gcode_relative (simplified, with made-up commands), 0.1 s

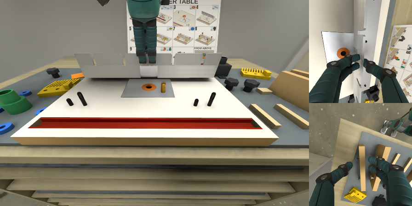R 365 -438 106, -1 1 -100, -36 93 1, 36, tips 0 -27 146, 12 26 147, -12 26 147. L 474 16 110, 38 -1 -92, 92 -1 38, 0, tips 0 10 144, 12 -8 146, -12 -8 146. Base. Head 0 38. Camera 189 0 178, 79 0 -62, 0 -100 0

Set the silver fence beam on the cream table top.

T1 G91 G1 X0.0 Y0.0 Z0.0 A0.0 B0.0 C0.0 S36.0
T2 G91 G1 X0.1 Y-0.4 Z-4.1 A0.1 B0.3 C0.0 S0.0
